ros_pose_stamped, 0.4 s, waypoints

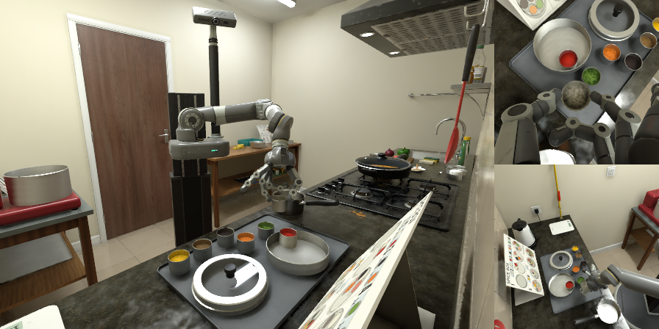R 607 214 129, 44 -24 -87, -44 -90 2, 50, tips 0 -39 176, 30 126 155, 0 34 179, -30 -25 119. Camera 1299 -174 419, -91 35 -22, 36 93 0
pose: {position: {x: 0.6070, y: 0.2141, z: 0.1286}, orientation: {x: 0.942, y: -0.214, z: 0.250, w: 0.069}}
gripper: {position: 0.0502}
thumb: {thumb_x: 0.0000, thumb_y: -0.0391, thumb_z: 0.1761}
index: {index_x: 0.0303, index_y: 0.1258, index_z: 0.1553}
middle: {middle_x: 0.0000, middle_y: 0.0345, middle_z: 0.1787}
ring: {ring_x: -0.0303, ring_y: -0.0252, ring_z: 0.1190}

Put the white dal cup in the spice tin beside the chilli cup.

pose: {position: {x: 0.7302, y: 0.1442, z: 0.1167}, orientation: {x: 0.937, y: -0.233, z: 0.250, w: 0.073}}
gripper: {position: 0.0356}
thumb: {thumb_x: 0.0000, thumb_y: -0.0320, thumb_z: 0.1746}
middle: {middle_x: 0.0000, middle_y: 0.0229, middle_z: 0.1759}
ring: {ring_x: -0.0303, ring_y: -0.0248, ring_z: 0.1186}
